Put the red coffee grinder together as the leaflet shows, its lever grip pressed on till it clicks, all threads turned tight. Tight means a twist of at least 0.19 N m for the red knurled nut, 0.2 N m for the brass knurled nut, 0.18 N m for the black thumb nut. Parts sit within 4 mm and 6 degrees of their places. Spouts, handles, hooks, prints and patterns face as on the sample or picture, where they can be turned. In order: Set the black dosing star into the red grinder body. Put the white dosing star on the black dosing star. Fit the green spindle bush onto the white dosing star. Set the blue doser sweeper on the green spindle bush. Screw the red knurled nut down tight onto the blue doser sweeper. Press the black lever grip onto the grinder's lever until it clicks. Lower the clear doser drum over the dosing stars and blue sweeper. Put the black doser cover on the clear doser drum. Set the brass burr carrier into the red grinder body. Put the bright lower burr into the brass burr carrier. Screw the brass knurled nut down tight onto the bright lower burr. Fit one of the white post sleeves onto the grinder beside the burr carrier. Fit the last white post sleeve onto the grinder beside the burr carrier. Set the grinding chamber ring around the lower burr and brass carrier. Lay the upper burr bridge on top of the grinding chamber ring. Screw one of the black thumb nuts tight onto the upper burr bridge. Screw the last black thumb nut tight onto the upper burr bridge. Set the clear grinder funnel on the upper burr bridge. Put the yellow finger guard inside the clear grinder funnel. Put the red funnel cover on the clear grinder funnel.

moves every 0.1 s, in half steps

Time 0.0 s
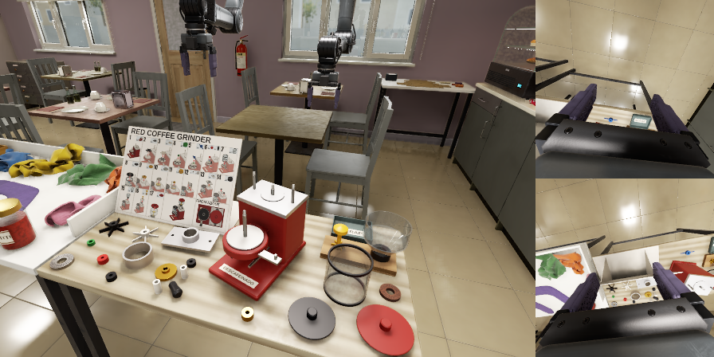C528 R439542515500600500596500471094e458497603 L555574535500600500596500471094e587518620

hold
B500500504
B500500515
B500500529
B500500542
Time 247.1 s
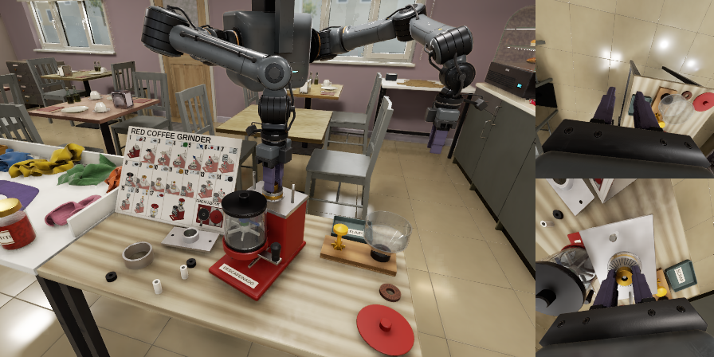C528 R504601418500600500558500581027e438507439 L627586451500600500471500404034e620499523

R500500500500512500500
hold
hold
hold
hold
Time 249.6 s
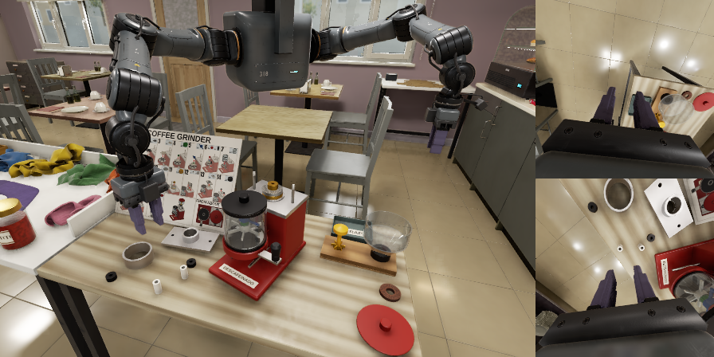C528 R432607377501600501564499577033e416511445 L627586451500600500471500404034e620499523

R477600486498500501500e519564488
R491606494e520568487
R499602498e524568492
R500590500e525556494
R500572500
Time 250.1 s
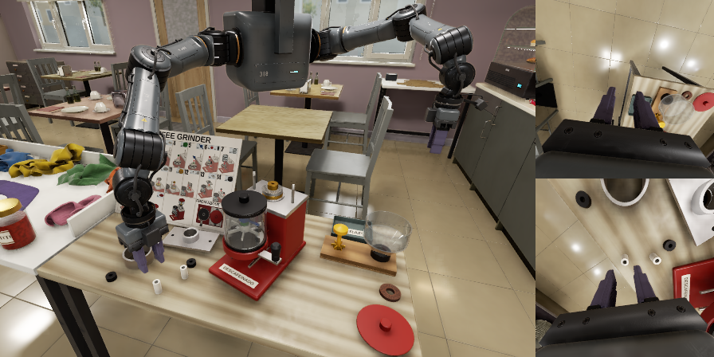C528 R430632376500600500564500577033e423529442 L627586451500600500471500404034e620499523

R502548499
R502530499
hold
R500504500
R500500500
hold
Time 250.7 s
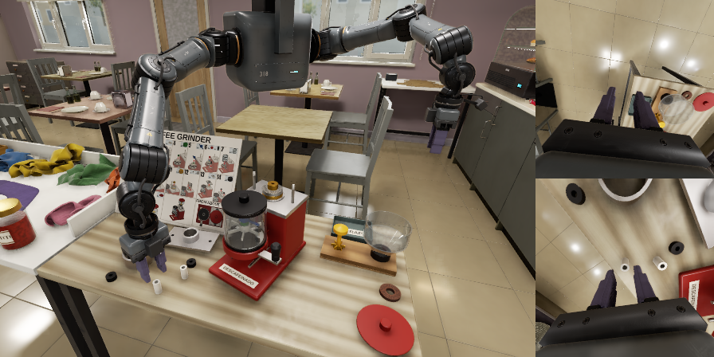C528 R430639376500600500564500577033e426534442 L627586451500600500471500404034e620499523

hold
R500510500
R500526500
R501542502
R501550502
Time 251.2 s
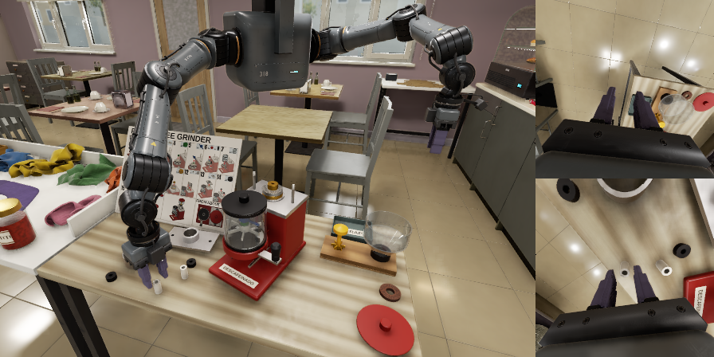C528 R430646376500600500564500577033e428538442 L627586451500600500471500404034e620499523

R500540500
R500526500
R499512498
hold
hold
R500500500500500500478
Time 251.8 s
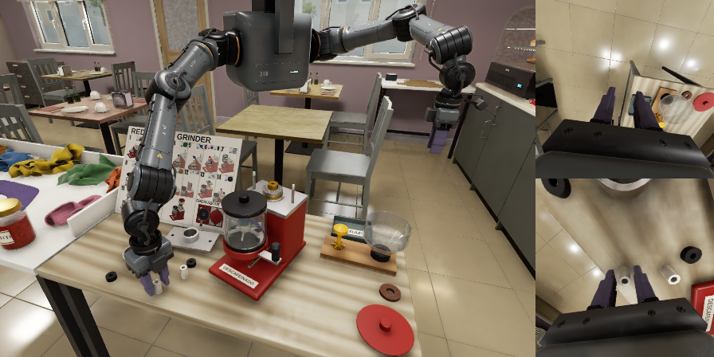C528 R430651376500600500564500577033e433544442 L627586451500600500471500404034e620499523

hold
hold
hold
hold
hold
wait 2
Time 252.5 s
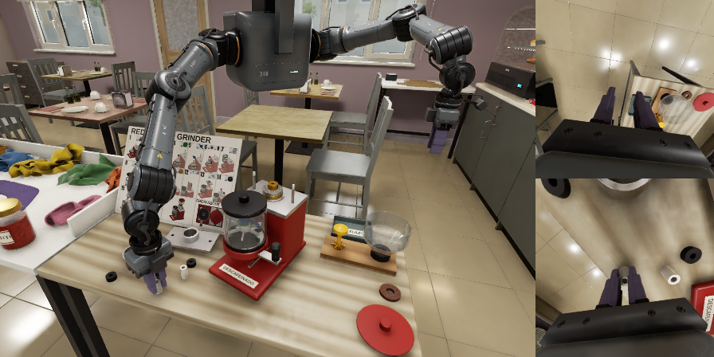C528 R430651376500600500564500577016e433544442 L627586451500600500471500404034e620499523

R500496500e500492500 L500494500e500494500
R500482500e500480500 L500482500e500480500
R500464500e500466500 L500466500e500466500
R499454498e497456499 L499456498e500458500
R500456500e497454499 L500456500e500458500
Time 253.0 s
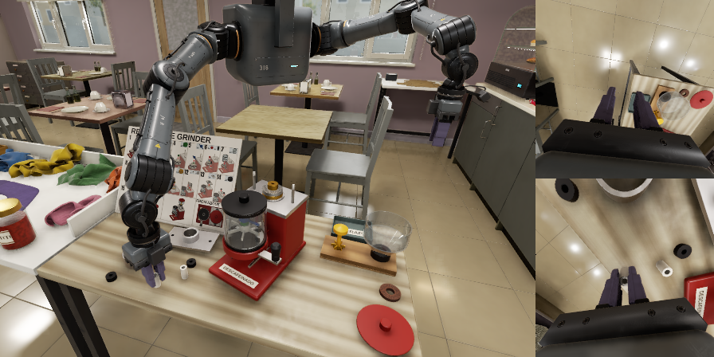C528 R430644376500600500564500577016e432536442 L627579451500600500471500404034e620492523

R500464500e503462501 L500462500e500462500
R500478500e506476501 L500476500e500474500
Re503492501 L500494500
hold
hold
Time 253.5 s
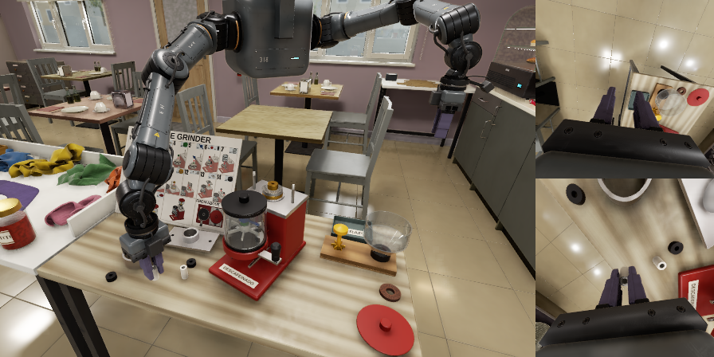C528 R430639376500600500564500577016e433531442 L627574451500600500471500404034e620487523

hold
R500498500
R502496503500498500500
R508490509500496500500
R521478518500494500500
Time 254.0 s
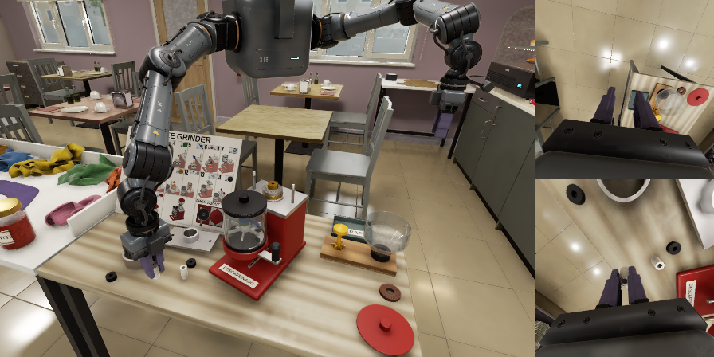C528 R431638377500600500563500578016e431529442 L627573451500600500471500404034e620487523

R536462531500490500500
R548450543500484500500
R556442552502480499500
R563438555502480499500
R564438557503480501500
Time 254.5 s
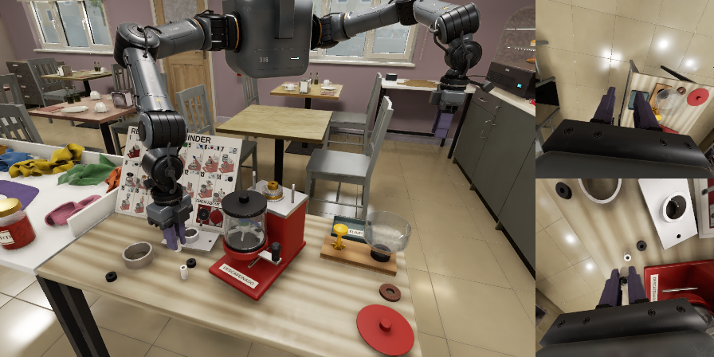C528 R445624388500600499550501586016e416515445 L627573451500600500471500404034e620487523

R563440555503480501500
R563440555502480499500
R563438555502480499500
R561438556502482499500e498468501 Le501500502
R563438555500480500500
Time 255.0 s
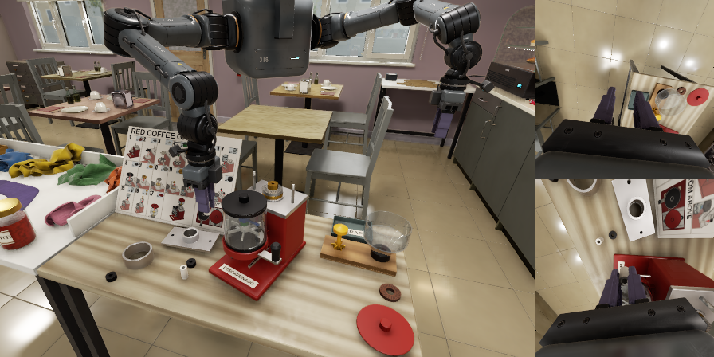C528 R462606403500600500533500594016e411507447 L627573451500600500471500404034e620487523

R563438555501480502500
R563440555503480501500
R562438553502480499500e524462492
R562438553502480499500e532446491
R562440553500482500500e533442493
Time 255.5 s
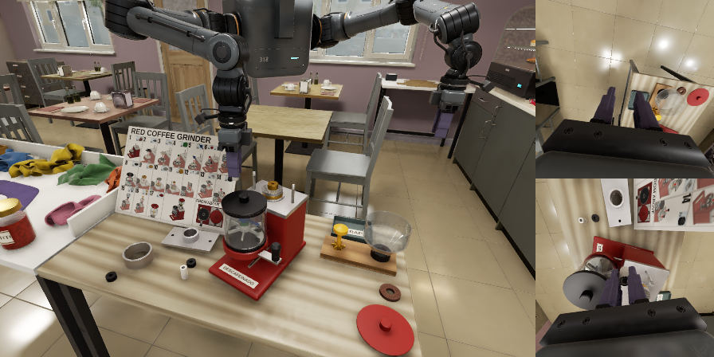C528 R480589418500600500514500599016e416497445 L627573451500600500471500404034e620487523

R555456550500484500500e539446494
R543488539503486501500e540468492
R529512524503490501500e530492491
R513522513
R502518503
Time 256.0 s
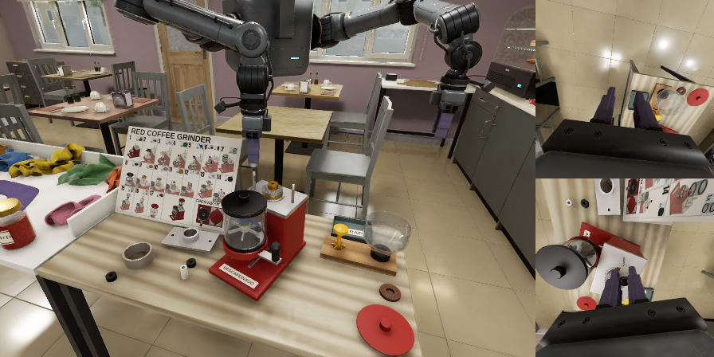C528 R490586427499600501503499600016e424490443 L627573451500600500471500404034e620487523

R500510500
hold
hold
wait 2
R499502498
R501504497
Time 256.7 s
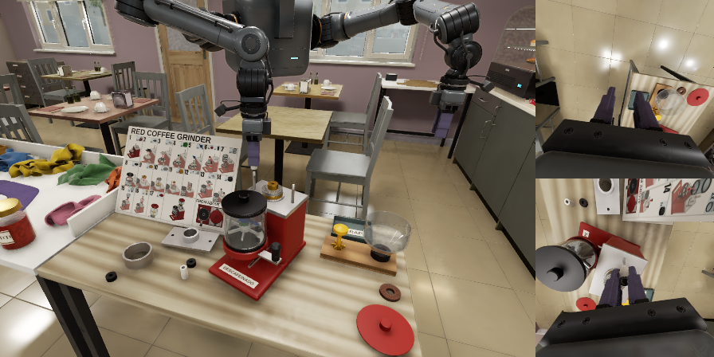C528 R490587427500600501503499600016e424491443 L627573451500600500471500404034e620487523

R501508497
R500510500
R500510500
R500508500
R500508500
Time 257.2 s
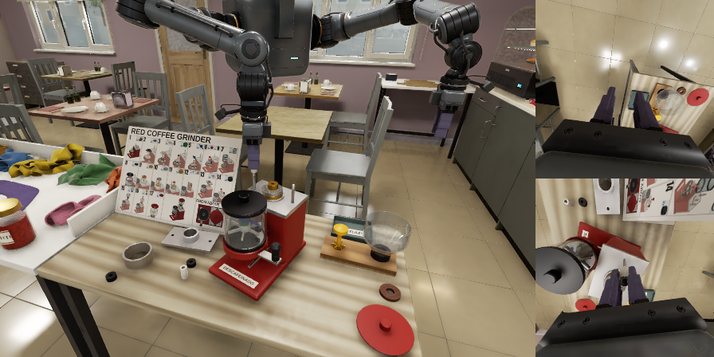C528 R490590427500600501503499600016e425492442 L627573451500600500471500404034e620487523

R500508500
R500508500
hold
hold
hold
R500506500
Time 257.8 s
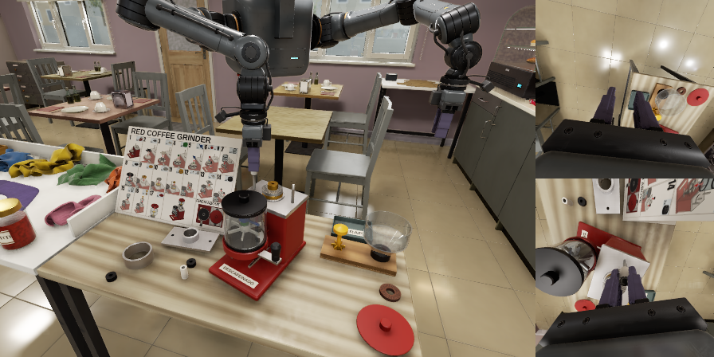C528 R490591427500600501503499600016e425492442 L627573451500600500471500404034e620487523

R500516500
R500528500
R500536500
R500538500
R498536501
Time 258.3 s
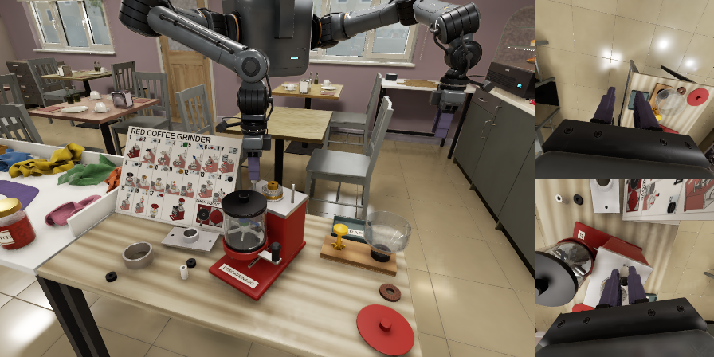C528 R490598427500600501503499600016e427496441 L627573451500600500471500404034e620487523

R500526500
R500516500500500500512
R500508500
hold
hold
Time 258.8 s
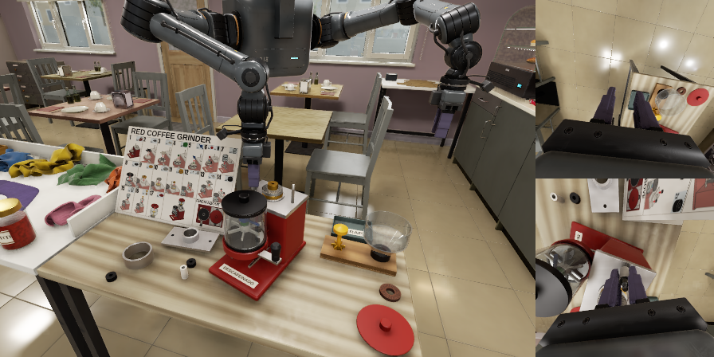C528 R490603427500600501503499600017e427499440 L627573451500600500471500404034e620487523

hold
hold
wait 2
R500488500
R500474500e495482503
R500452500e490470506
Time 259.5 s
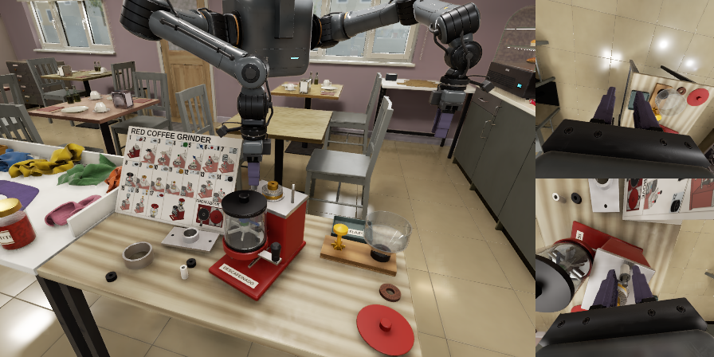C528 R490601427500600501503499600028e427497441 L627573451500600500471500404034e620487523

R495434496500498500504e483466511
R476436477500486500500
R453454459500474500500
R435484446500470500500
R428510439500468500500
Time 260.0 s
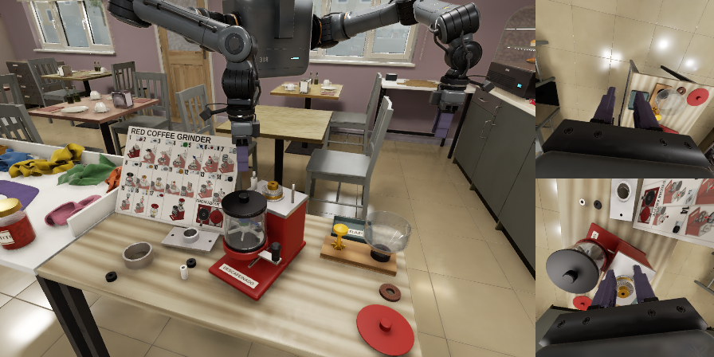C528 R483587421500600500490500599032e418491445 L627573451500600500471500404034e620487523

R426522435500468500500e470506512
R423522435500468500500
R425520434498468501500
R426522435498468501500e484522505
R428532439500468500500e491526501
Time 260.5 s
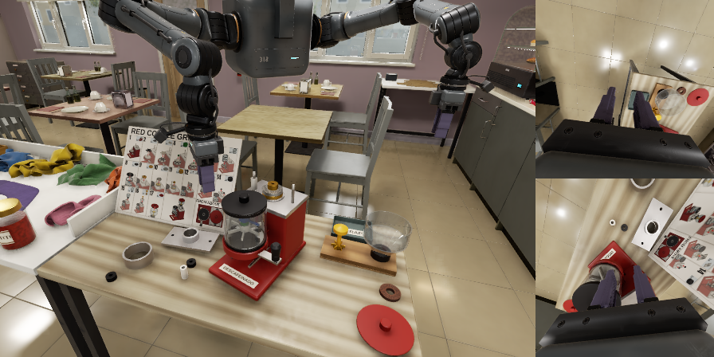C528 R460593401500600501457500590032e411495448 L627574451500600500471500404034e620487523

R432544444500468500500e498532497
R442558449497468499500e501542494
R453574459498468501500e510548489
R469588473498468501500e519548486
R485598484497466499500e523552488
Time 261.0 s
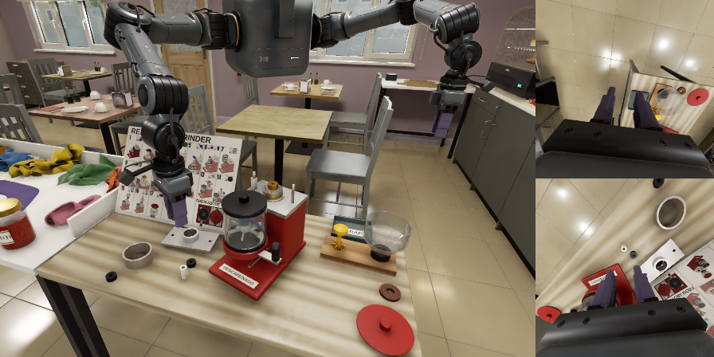C528 R445611389500600501432499573032e414506445 L627573451500600500471500404034e620487523

R496600493499468498500e528558487
R500596500500470500500e533554489
R503584501498476501500e531546492
R503566501497482499500e523536495
R502544499499490498500e514530500
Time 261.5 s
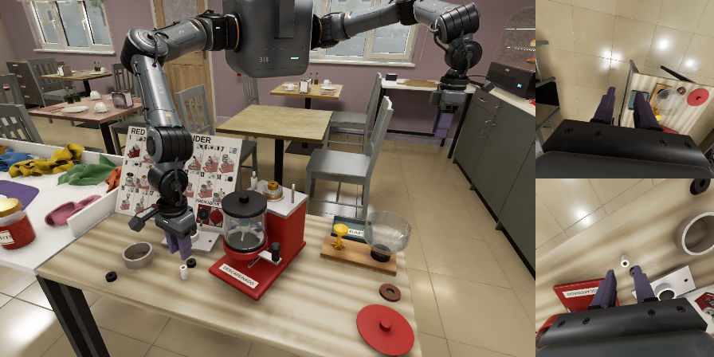C528 R444636388500600500416500554032e422520443 L627573451500600500471500404034e620487523

R500526500e507526500
R500512500
hold
hold
hold
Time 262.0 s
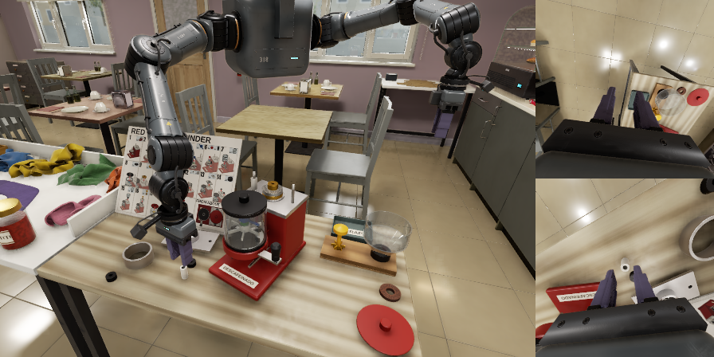C528 R444639388500600500415500553032e423523443 L627573451500600500471500404034e620487523

hold
R500512500
R500526500
R501542502498500501500
R501552502
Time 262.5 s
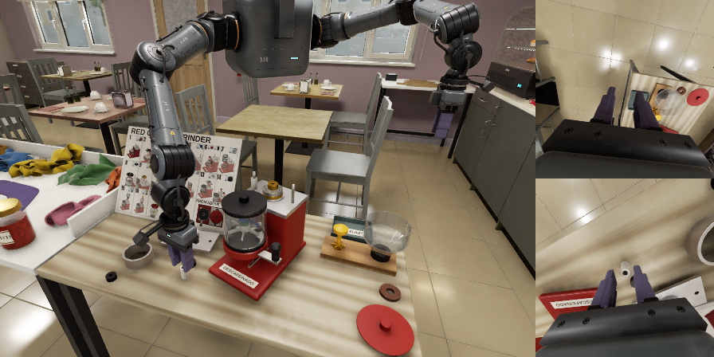C528 R444646388500600500415500553032e425527443 L627573451500600500471500404034e620487523

R500544500
R500528500
hold
R500502500
R500500500500500500479
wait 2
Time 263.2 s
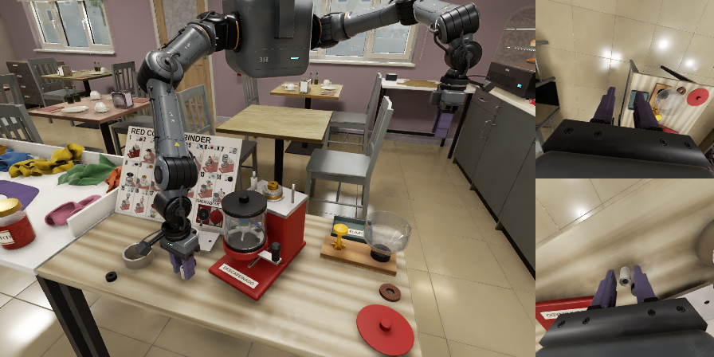C528 R444651388500600500415500553032e429532443 L627573451500600500471500404034e620487523

hold
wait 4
R500500500500500500494
hold
hold
R500488500
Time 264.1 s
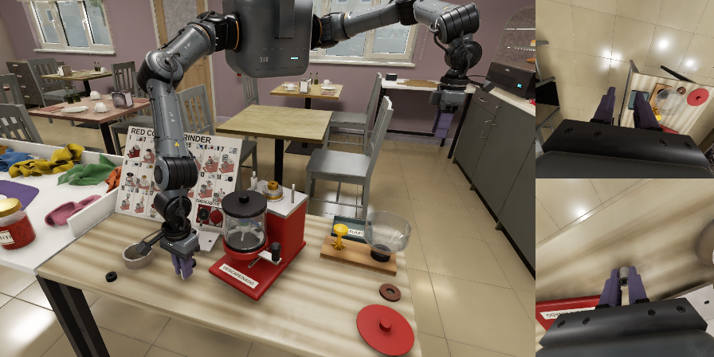C528 R444651388500600500415500553017e429532443 L627573451500600500471500404034e620487523

R500472500
R499450498
R500430500
R500412500
R500402500
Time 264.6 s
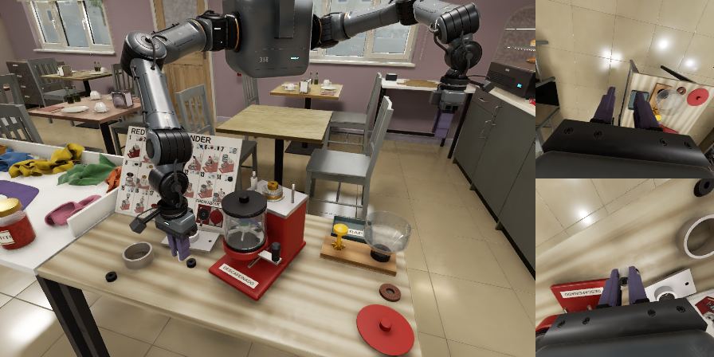C528 R444633388500600499415500553017e420521444 L627573451500600500471500404034e620487523

R500398500e465440505
R501400502
R506400501
R509400504
R526404507
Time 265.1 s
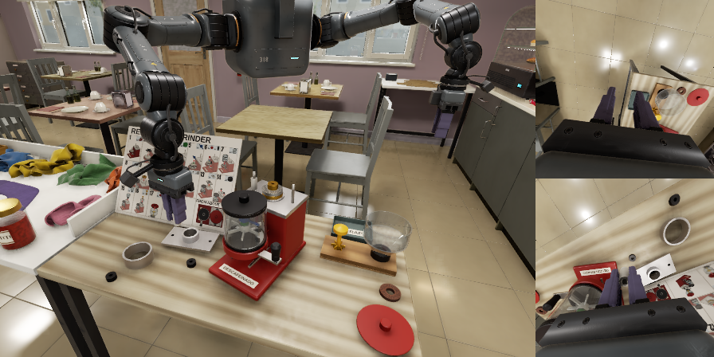C528 R445607388500600499415501553017e411507447 L627573451500600500471500404034e620487523

R542414511
R563430517
R579444524e530468488
R588462527e540466484
R594474528e548472482
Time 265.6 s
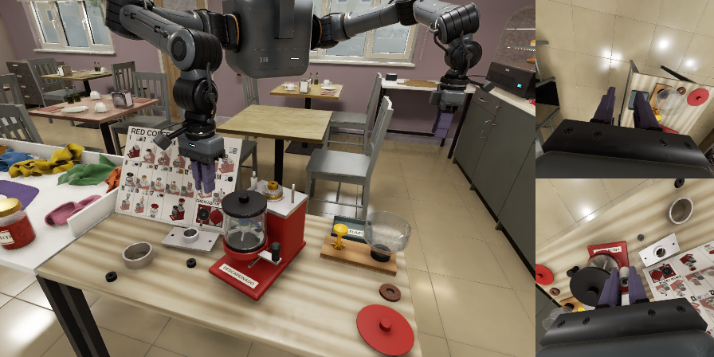C528 R466588394500600499415500553017e416498445 L627573451500600500471500404034e620487523

R596482529e552482481
R596484529e558480483
R596484529500500500500e561474485
R595484527e569480485
R595486527e568486488
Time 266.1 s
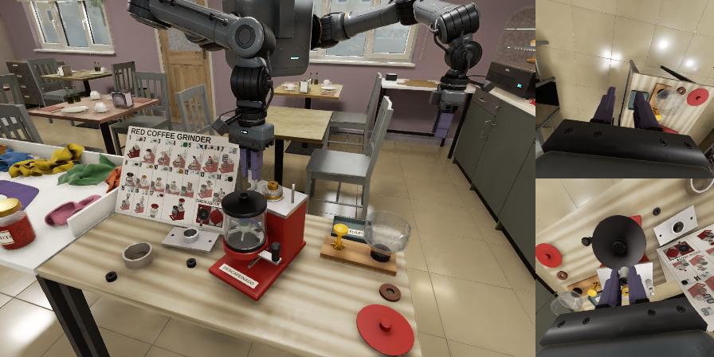C528 R493584402499600499415500553017e432492440 L627573451500600500471500404034e620487523

R596484529e570486491
R596486529e575480495
R590492526e577482499
R567512519
R544532513
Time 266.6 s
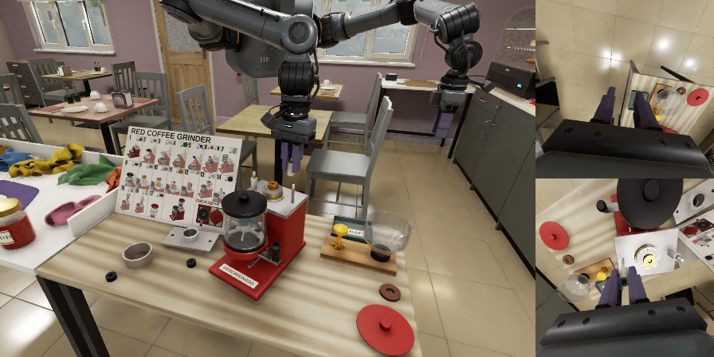C528 R516584409499600499415500553017e452489439 L627573451500600500471500404034e620487523

R520534506
R506526501
R499512498
hold
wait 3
R498502501
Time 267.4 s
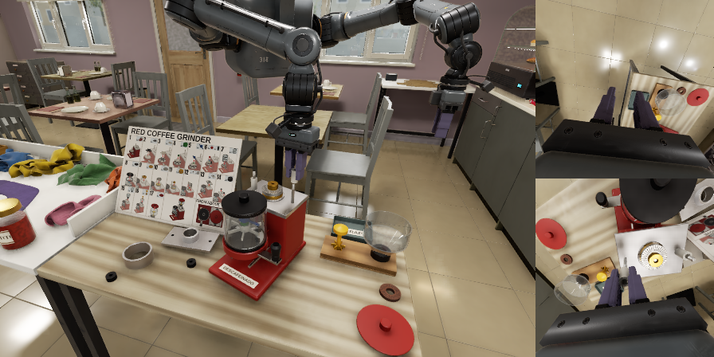C528 R517588409500600499415500553017e455492438 L627573451500600500471500404034e620487523

R497506499
R497510499
R497510499
R500508500498500501500
R500508500
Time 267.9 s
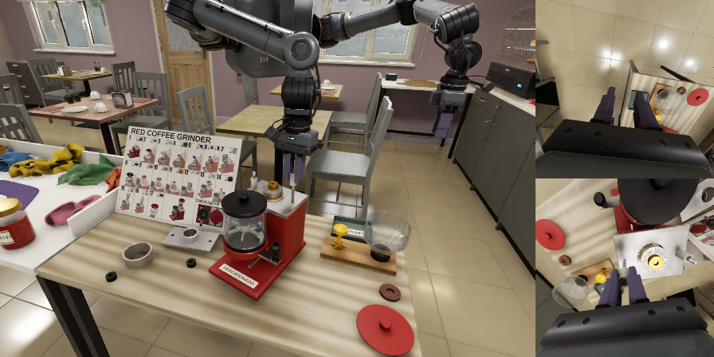C528 R517590409499600499415500553017e455493438 L627573451500600500471500404034e620487523

R500508500
R500508500
R500506500
R500504500
hold
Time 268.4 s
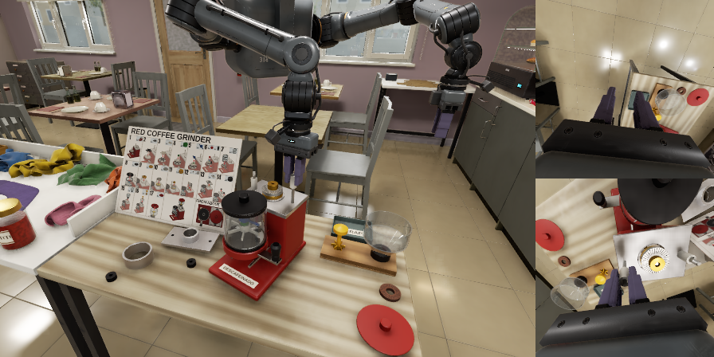C528 R517592409499600499415500553017e455494438 L627573451500600500471500404034e620487523

hold
hold
R500512500
R500526500
R500540500
R500546500
